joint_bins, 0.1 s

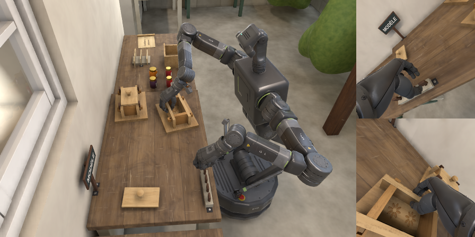R joints 126 32 -110 117 -111 69 -93, 499 -73 66, 0 0 -100, 100 7 0, 9, tips 15 34 124, 23 58 125, 6 58 125, -11 43 56, -22 41 51. L joints 120 88 -95 127 82 -70 31, 425 346 91, 0 0 -100, -99 17 0, 28, tips 15 -24 124, 24 -68 126, 6 -67 125, -10 -40 66, -21 -39 60. Torso joints 181. Base. Camera 693 1004 1035, -16 -71 -69, -97 23 -1

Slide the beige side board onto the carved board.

128 128 128 128 128 128 128 0 128 128 128 128 128 128 128 128 128 128 128 128 128 128 128 128 128 128 128 128 128 128 47 128 128 128 128 128 128 128 129 128 128 128 128 128 128 128 128 128 128 128
